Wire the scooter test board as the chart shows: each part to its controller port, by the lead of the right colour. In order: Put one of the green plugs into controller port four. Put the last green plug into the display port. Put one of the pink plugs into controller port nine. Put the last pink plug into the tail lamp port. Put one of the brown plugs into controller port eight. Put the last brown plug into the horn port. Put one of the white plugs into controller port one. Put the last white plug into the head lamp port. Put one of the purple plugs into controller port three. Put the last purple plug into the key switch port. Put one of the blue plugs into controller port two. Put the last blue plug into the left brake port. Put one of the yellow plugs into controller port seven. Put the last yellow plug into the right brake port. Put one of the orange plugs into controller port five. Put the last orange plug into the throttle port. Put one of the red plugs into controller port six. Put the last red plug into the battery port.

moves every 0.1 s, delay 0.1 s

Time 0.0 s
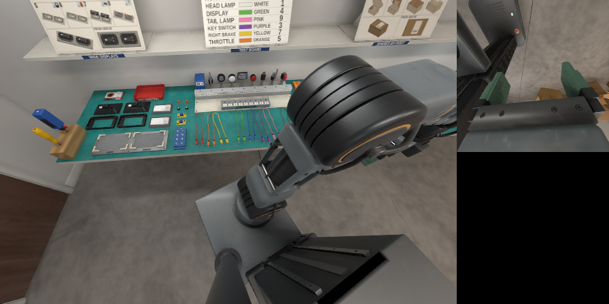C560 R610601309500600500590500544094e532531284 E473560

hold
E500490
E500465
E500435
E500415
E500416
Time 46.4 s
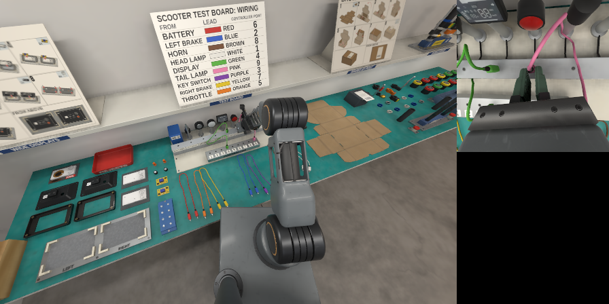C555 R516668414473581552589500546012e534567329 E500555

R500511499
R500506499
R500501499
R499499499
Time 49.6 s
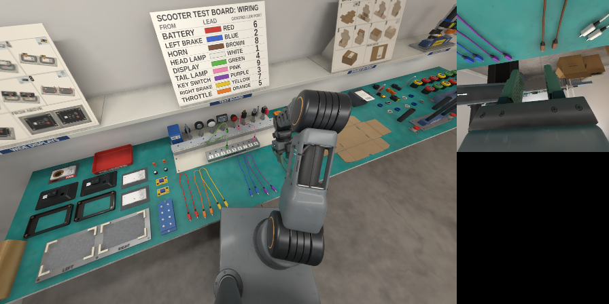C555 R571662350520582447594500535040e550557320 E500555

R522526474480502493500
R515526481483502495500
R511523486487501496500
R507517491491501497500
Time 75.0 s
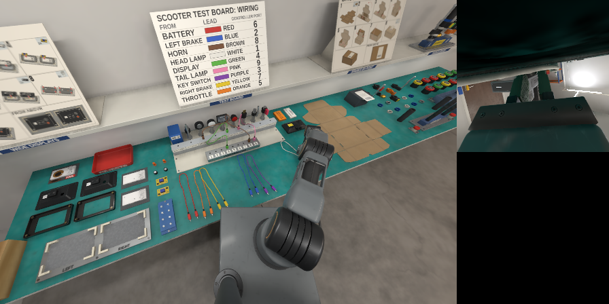C555 R603684357476557421596500471015e579614332 E500555

hold
hold
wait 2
R500497499
R499491500501500499500
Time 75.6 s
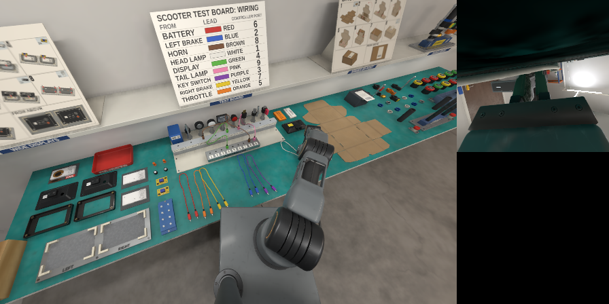C555 R603684357476557421596500471012e579614332 E500555

R493480501504501499500
R484471503508502498500
R470467504515503495500
R456469505520504493500
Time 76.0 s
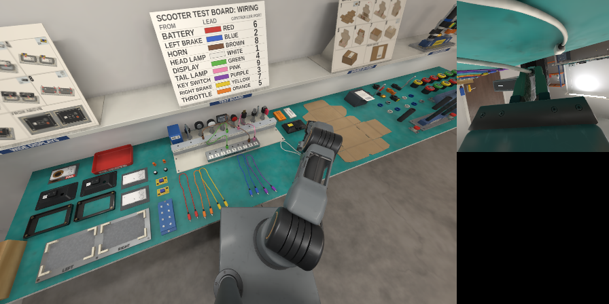C555 R599675357476564427595500469012e577600332 E500555

R444475503524505492500
R436482502525506491500
R432488500526506490500
R431492498526505490500
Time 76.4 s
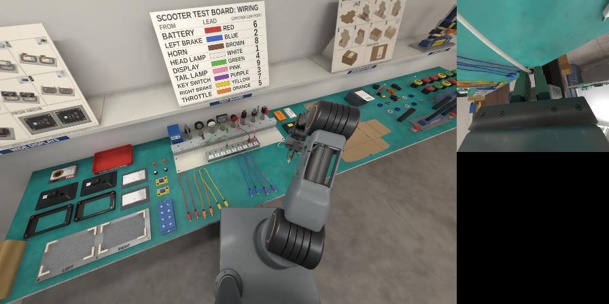C555 R575666358482587454593499462012e565568325 E500555

R431495495527504489500
R432496493527502489500
R434493490526499490500
R436488488525495490500
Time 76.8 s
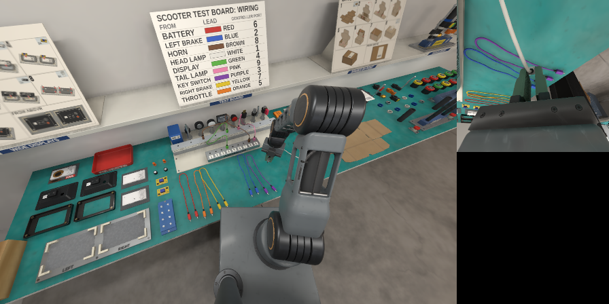C555 R547664356497599490591499458012e546548312 E500555

R437482487523491492500
R437478487521487493500
R437477491519484495500
R435478496518482497500
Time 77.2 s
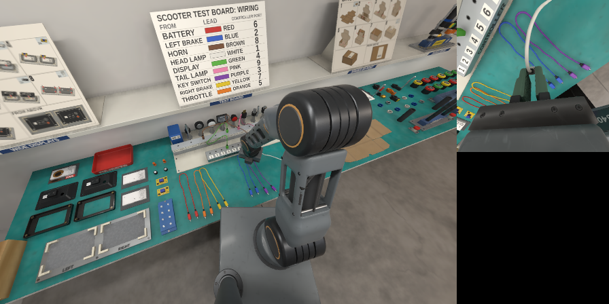C555 R522656350508597523596499471012e532539295 E500555

R435485504517480498500
R436494512516480499500
R440506521513481500500
R446515527511483500500
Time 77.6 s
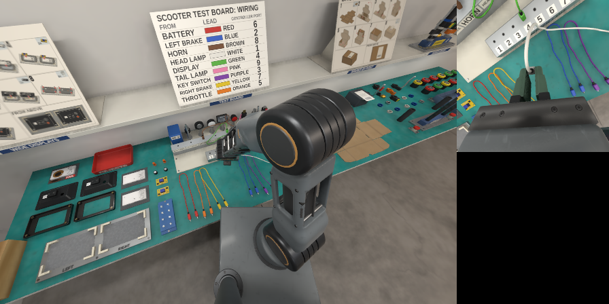C555 R495652353501589546600500498012e524538289 E500555

R453523533509485501500
R460528536508488501500
R470529535505492501500
R479526531504495501500
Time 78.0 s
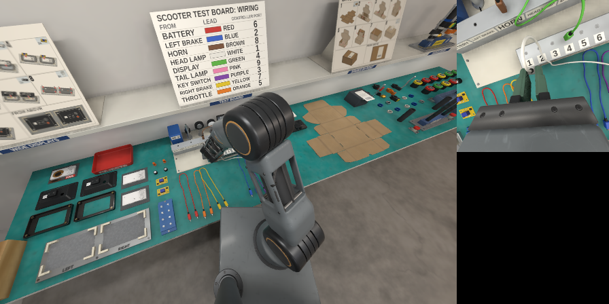C555 R477662365491583555598499518012e511547300 E500555

R489518523
R495512514
R498505507
hold
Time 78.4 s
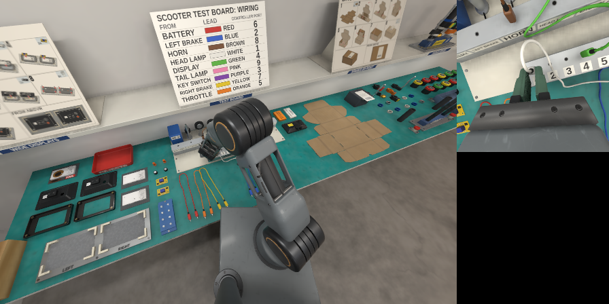C555 R473669373489582556598500520012e506556309 E500555

hold
R501500501
hold
hold
